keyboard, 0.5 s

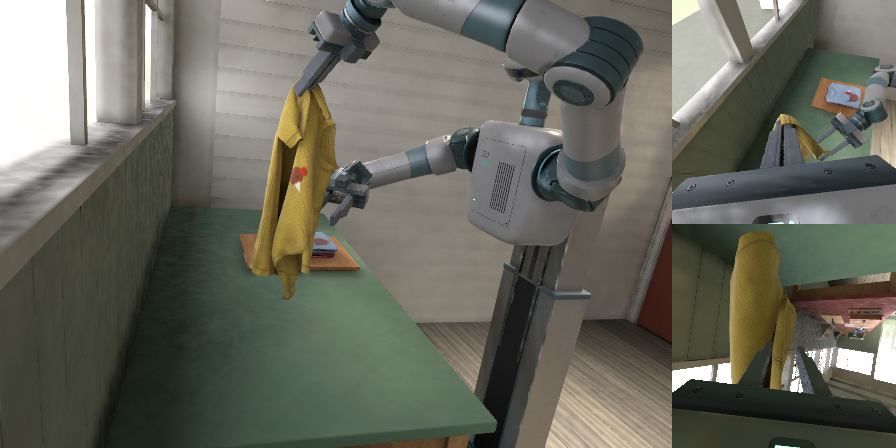R 4 285 1040, -32 25 -92, 95 0 -33, 45. L -67 6 967, -51 71 49, 70 0 72, 3. Base. Camera 590, 3 28 96, 99 -12 0

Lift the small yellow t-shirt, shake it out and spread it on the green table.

R> a15 f11 s35 L> x2
